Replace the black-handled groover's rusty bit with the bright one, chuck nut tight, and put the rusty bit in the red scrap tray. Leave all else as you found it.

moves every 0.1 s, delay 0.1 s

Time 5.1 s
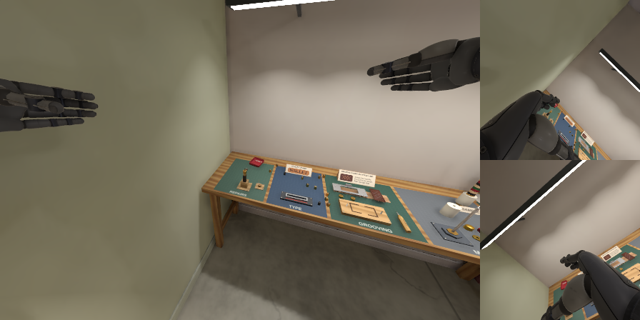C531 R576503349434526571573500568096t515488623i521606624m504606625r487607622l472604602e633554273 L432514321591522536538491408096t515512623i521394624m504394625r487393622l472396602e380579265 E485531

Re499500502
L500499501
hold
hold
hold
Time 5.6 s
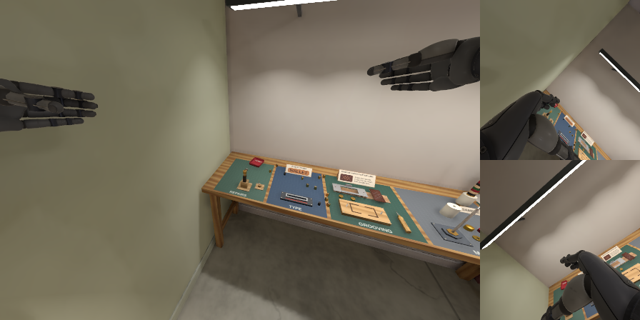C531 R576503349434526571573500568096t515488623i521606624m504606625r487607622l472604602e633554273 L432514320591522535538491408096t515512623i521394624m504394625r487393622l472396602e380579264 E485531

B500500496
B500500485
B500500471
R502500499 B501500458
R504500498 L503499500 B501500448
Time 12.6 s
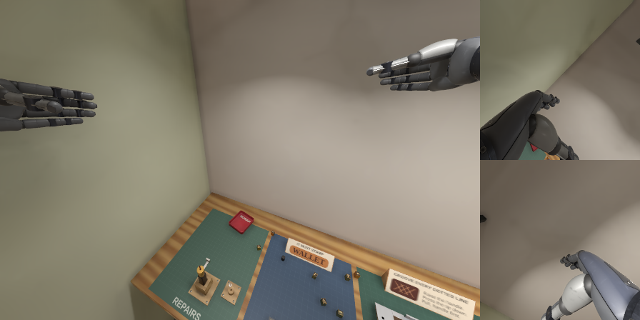C531 R576503349434526571573500568096t515488623i521606624m504606625r487607622l472604602e633554273 L432514320591522535538491408096t515512623i521394624m504394625r487393622l472396602e380579265 E485531

hold
hold
hold
hold
hold
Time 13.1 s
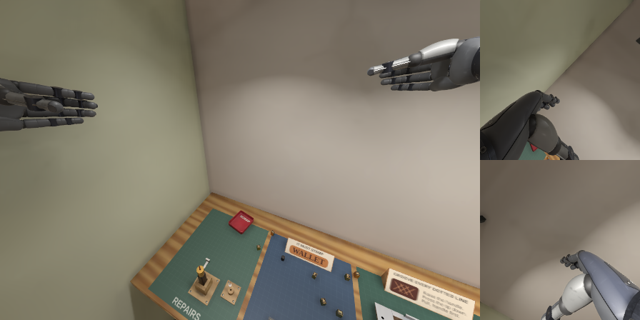C531 R576503349434526571573500568096t515488623i521606624m504606625r487607622l472604602e633554273 L432513321591522535538491408096t515512623i521394624m504394625r487393622l472396602e380579264 E485531

hold
E503503
E521521
E549551
E577580
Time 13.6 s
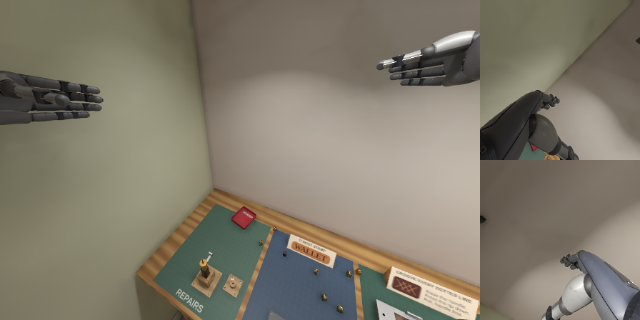C534 R581502345437526573576500565096t515488623i521606624m504606625r487607622l472604602e635553267 L436512324592522531534491406096t515512623i521394624m504394625r487393622l472396602e382578270 E487534

E590595
E584588
E558561
hold
hold
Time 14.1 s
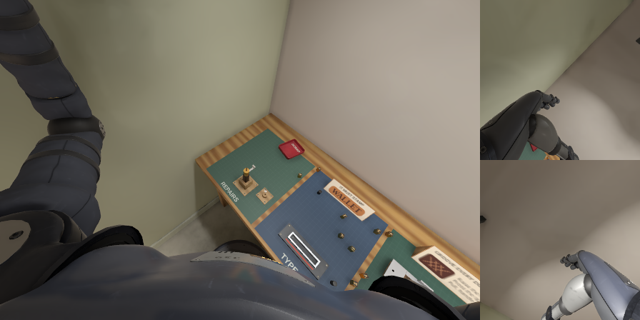C558 R621494310471526592595500530096t515488623i521606624m504606625r487607622l472604602e639545217 L478505347597522493494491401096t515512623i521394624m504394625r487393622l472396602e407570319 E510558

hold
hold
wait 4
Li501500500m501500500r500516501l500505502
Li502500500r500543492l502529507
Lm502500500r502563465l506558492
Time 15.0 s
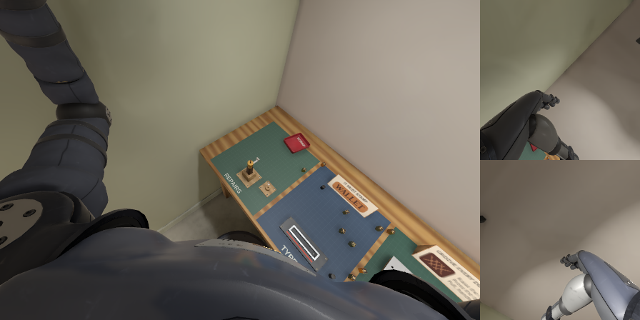C559 R622494307473526593596500528096t515488623i521606624m504606625r487607622l472604602e639544214 L481504348597522490492491401096t515512623i521394624m504394625r487396622l472397603e409569322 E512560

Li502500500r503549448l507559464
Lr503524456l505535455
Lr501504479l501509468
Ll500499486
Lr500499496l501499494
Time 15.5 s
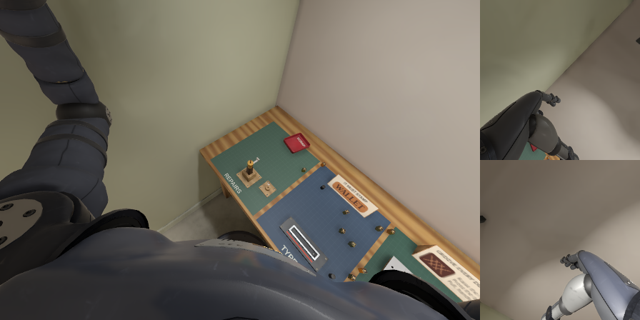C559 R622494307473526593596500528096t515488623i521606624m504606625r487607622l472604602e639544214 L481504348597522490492491401096t515512623i524395624m506394625r490460570l478462566e409569322 E512560

Ri499500500m500496500
Ri497500500m500476497r500484501l500495502 Ll500500498
Ri496500500m501449480r500456492l502471507
Ri495500500m502444456r502437465l506442492
Rm502464456r503451448l507441464
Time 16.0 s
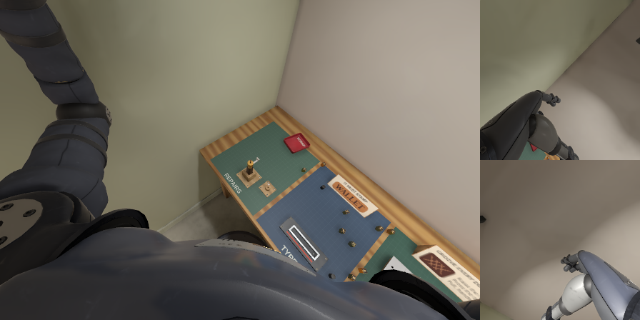C559 R622494307473526593596500528090t515488623i519606624m504581621r487588622l472596606e639544214 L481504348597522490492491401096t515512623i524395624m506394625r490459566l479461560e409569322 E512560

Rm501487472r502477456l505465455
Rm501497491l501491465
Rm500499495r500500495l500500488
Rt500501500i500496501r500501496l501501494 Lt500498501i500503501m500502500
R498504504499499504500t500510501i500485501 L503503501501500503500t500490501i500513501m500510500
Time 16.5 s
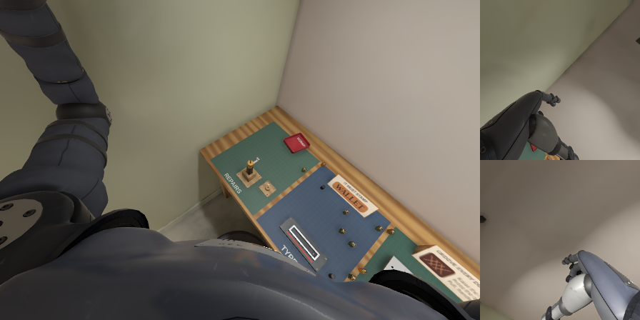C559 R622494307473526593596500528072t515488623i515605624m506543577r490540569l478539562e639544214 L481504348597522490492491401096t515512623i524395624m506394625r490459566l479461560e409569322 E512560

R495509509498497509500t500512502i500483498 L507508502504500506500t500489501i500515501m500512500
R491517517496494515500t500514500i500486494r500500499 L513514503506501510500t500486501i500512500m500512500
R488524523494492520500t500512494i501487483 L518520504508501515500t500488500i500510500m500512500
R484530528492490527500t500511489i501489485 L521525505511501519500t500488500i500511500m500512500
R479535531490489532500t500512484i501490490 L523529504513502522500t500488500i500511500m500512500
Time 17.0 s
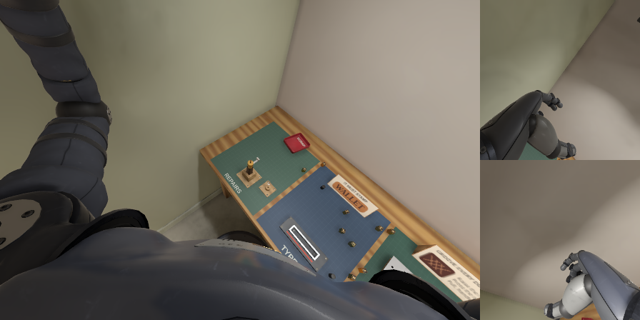C559 R618500314461525589591522534044t515504624i515583618m506544575r490540566l479539559e640547220 L486511349593537492492498400072t515497625i524412626m506409625r490459566l479461560e410568322 E512560

R477536530489490534500t501510487i501490497 L523531503515504524500t500488500i500511500m500512500
R475536528488491534500t501513492i501489500 L521530502515504525500t500489500i500505500m500512500
R473536524486492534500t501510497i500495500 L519530501516505525500t500491500i500506500m500505500
R473534520484492534500t501509499i500498500 L517529500516506525500t500498500i500504500m500505500
R472533517482493533500t500505498i501494497m500500498r500500499l500500499 L515528499516507526500t500498500
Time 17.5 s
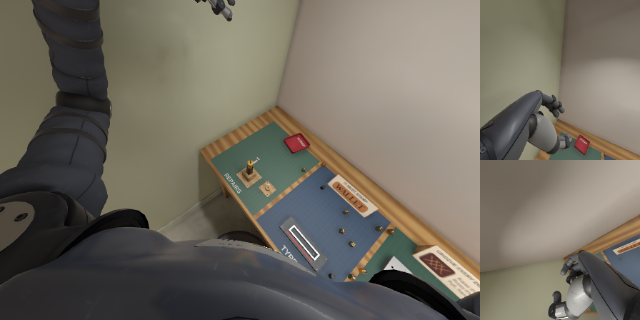C559 R604519329435508575551578536018t517522607i517567608m506544575r490540566l479539559e640554231 L497529351566575502481520404039t515480625i524425626m506427625r490459566l479461560e413564325 E512560

R472532515481494532500t500499500i500498500m500500499r501500500l500499500 L513526499517507526500t500495499i500504499m500505499r500500499l500500499
R472530513480494532500t500501500r501500500 L511525499517508526500t500499500i500501500m500501500l501500500
R473529512480494531500i500501501m500500501r500500501l500500501 L510523498516509525500
R473527510479495530500t501508497i502492496m500500499r499500498l500501499 L508521497515510525500t500501500i500499500
R473526507477495530500t500501500i500499500m500500501r499500500l500501500 L506520497515510525500
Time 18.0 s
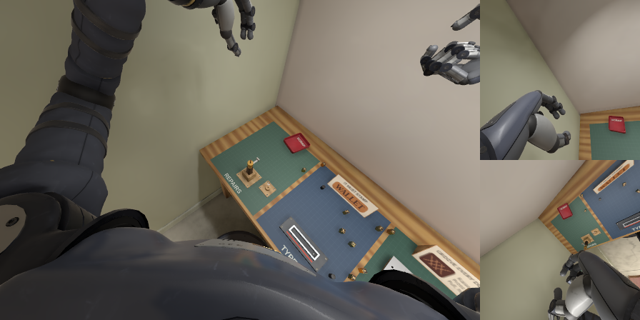C559 R588536337427490567491599505013t517527606i517566608m506543573r491540566l479539560e637565242 L502544352525594523454532417033t515477624i524429626m506430625r490460566l479461559e417559327 E512560

R473524505476495530500t500500501i499501501 L505519497516511525500
R474523505475494529500l500499501 L505517497515512525500
R475522504475494528500 L504516497514513525500
R476521503474494528500i500501500 L503515497514513525500
R477519502473494528500 L503515497514514525500
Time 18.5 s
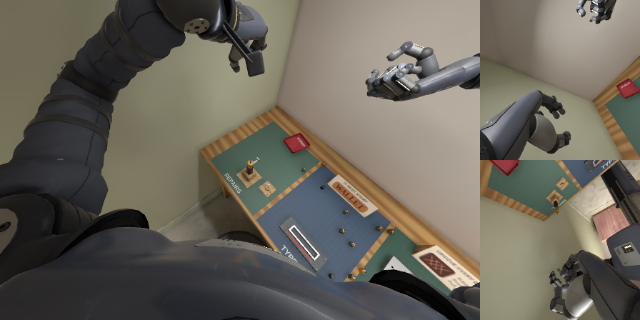C559 R574549340429481567442571460011t517528607i517565608m506543574r490540566l478539560e632577249 L504554351488587548424523440033t515477624i524429625m506429625r490460566l479461560e421554329 E512560

R479518501473493527500 L503514497513515525500
R481518500473492527500 L503513497512515524500
R482517501473492527500 L503513497512516524500
R484516501473492527500 L504514497511517524500
R486516501473492527500 L504514498509518525500
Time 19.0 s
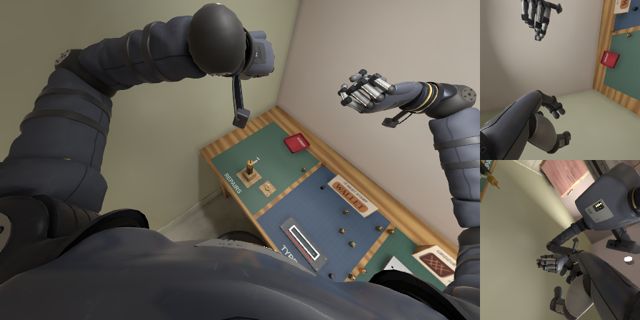C559 R563559341430480569429505429011t517528607i518566608m506543574r490540566l478539560e625590253 L505561351470560574406493467033t515477624i524429625m506429625r490460566l479461560e423550330 E512560

R488516501473492527500 L504515497508518525500e501490500
R490517502474492527500e482524494 L505516497507519524500
R493518502474492528500 L505518498505520524500
R494519502474492528500 L505520498503520524500
R496522502474493529500 L506524498502521523500
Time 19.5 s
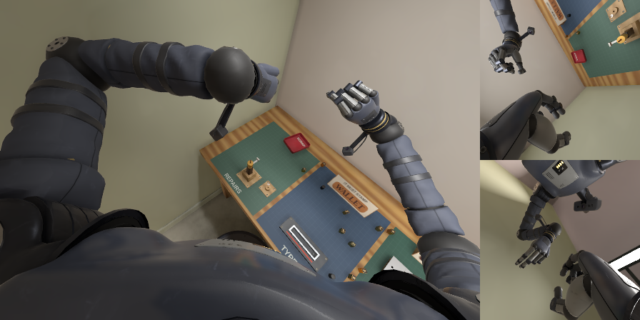C559 R557568342430479568457437436011t517528607i518566608m506543574r490540566l478539560e615604250 L508569350477535591412452496033t515477624i524429625m506429625r490460566l479461560e424545330 E512560

R499524502475495529500 L507524498500521523500
R502528501475497529500 L507527498497521523500
R504531500475499529500 L507529497495522522500
R504536496473504526500 L506532497493523521500
R504540491471509520500 L505534496491522521500
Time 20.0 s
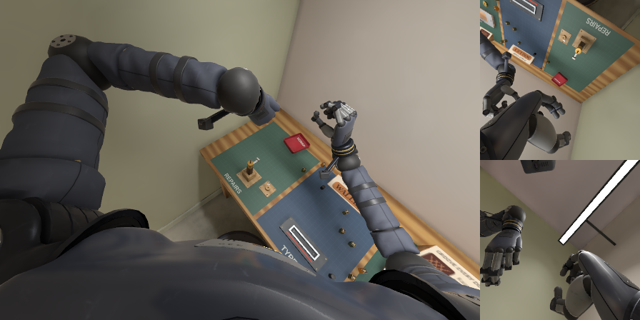C559 R557583343437476574508403475011t517528607i518566608m506543574r490540566l478539560e602618239 L513583349502532595446421527033t515477624i524429625m506429625r490460566l479461560e426544331 E512560

R500536487472513504500 L505534495489521521500
R494529486474513486500 L505535494487521520500
R492529490472508480500 L504535494485520519500
R492537497468503483500 L502535493483520518500
R494545500465501493500 L500533493481519517500
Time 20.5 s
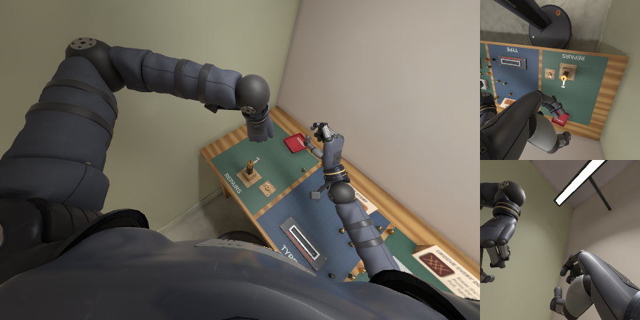C559 R557603338456519588507403525011t517528607i518566608m506543574r490540566l478539560e598620215 L516603346521556580495419558033t515477624i524429625m506429625r490460566l479461560e431546333 E512560

R498551500463502504500 L498531492480518517500
R499552498464505512500 L497527491479517517500
R499551496466508517500 L497523490479517517500
R497548493468510520500 L496517491478516516500
R494545491469511522500 L495512492477515515500
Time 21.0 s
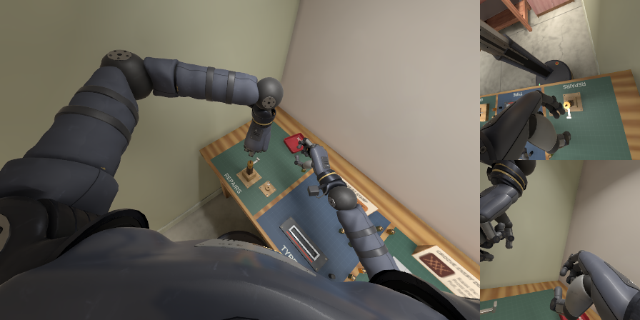C559 R555631336454565560518440578011t517528607i518566608m506543574r490540566l478539560e595620212 L515620340519587545541452577033t515477624i524429625m506429625r490460566l479461560e443553333 E512560

R493539490473511521500 L496507494478512514500
R493533491478510517500 L497502497481510512500
R493524493483509513500 L498498498485507508500
R495517494488507509500 L499496499490505506500
R497509496493504505500 L499497500494503504500
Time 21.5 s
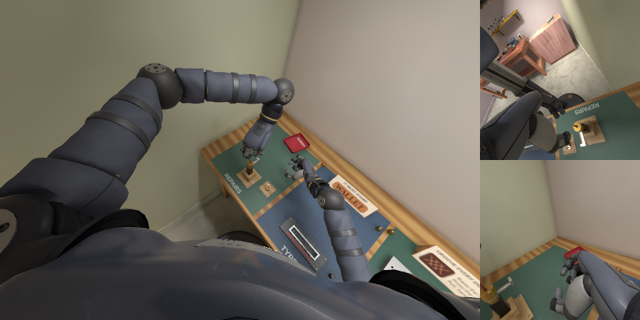C559 R551651330439569539547492588011t517528607i518566608m506543574r490540566l478539560e578627210 L512624335503600505564494576033t515477624i524429625m506429625r490460566l479461560e456558333 E512560

R499503499
hold
hold
L500510500
L500520499e503507499
